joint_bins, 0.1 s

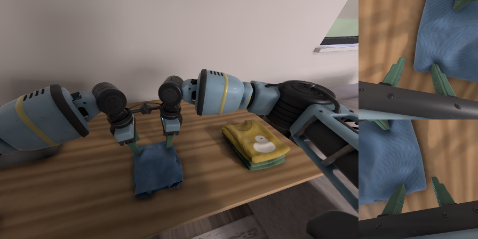R joints 131 24 -92 89 96 -82 -25, 572 -64 810, 4 14 -99, 100 -1 4, 52. L joints 128 21 -88 86 92 -85 -25, 576 52 807, 4 -13 -99, -100 0 -5, 52. Torso joints 254. Base. Head -16 38. Camera 242 -23 1166, 76 -21 -62, -27 -96 0

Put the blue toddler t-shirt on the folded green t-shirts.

129 127 123 126 130 131 127 120 127 128 127 128 126 130 128 121 126 128 128 128 128 128
